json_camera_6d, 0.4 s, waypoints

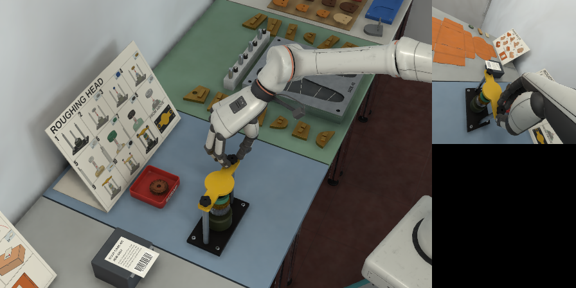R 43 31 1529, -2 67 75, -93 26 -25, 20, tips 21 46 176, 34 87 178, 9 87 178, -14 61 79, -31 59 72. Base. Camera 1350, 0 -68 -73
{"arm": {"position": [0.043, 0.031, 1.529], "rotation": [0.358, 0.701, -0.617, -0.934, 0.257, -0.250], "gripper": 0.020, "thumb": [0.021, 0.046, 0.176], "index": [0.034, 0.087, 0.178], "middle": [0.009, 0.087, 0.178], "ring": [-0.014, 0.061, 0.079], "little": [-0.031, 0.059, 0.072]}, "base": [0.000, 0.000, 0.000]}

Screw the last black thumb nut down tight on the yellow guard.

{"arm": {"position": [0.044, 0.032, 1.529], "rotation": [0.036, 0.743, -0.668, -0.999, 0.023, -0.029], "gripper": 0.003, "thumb": [0.025, 0.083, 0.162], "index": [0.031, 0.069, 0.172], "middle": [0.008, 0.068, 0.169], "ring": [-0.015, 0.061, 0.080], "little": [-0.030, 0.059, 0.073]}, "base": [0.000, 0.000, 0.000]}
